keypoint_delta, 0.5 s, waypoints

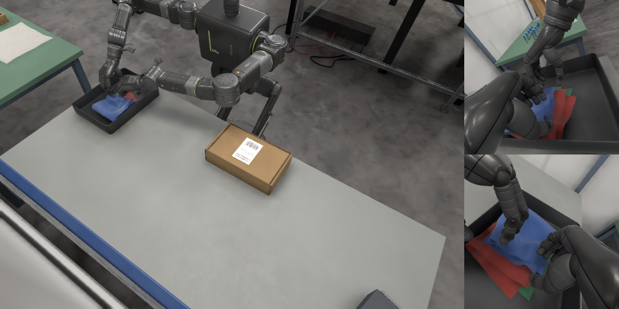R -502 981 1090, 12 98 -16, -56 -6 -83, 35, tips 15 22 124, 21 72 125, 4 72 125, -13 72 122, -27 75 109. L -415 953 1045, -21 94 28, 94 27 -20, 35, tips 15 -22 124, 21 -72 125, 4 -72 125, -12 -73 122, -28 -74 109. Base. Camera 1883, 2 80 59, 100 -3 0

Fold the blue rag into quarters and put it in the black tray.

R495500478499494544512511547t500500500i500500500m500500500l500499500 L502476487520499503518507503t500500500i500499500m500500500r500500500l500500500 B500500500
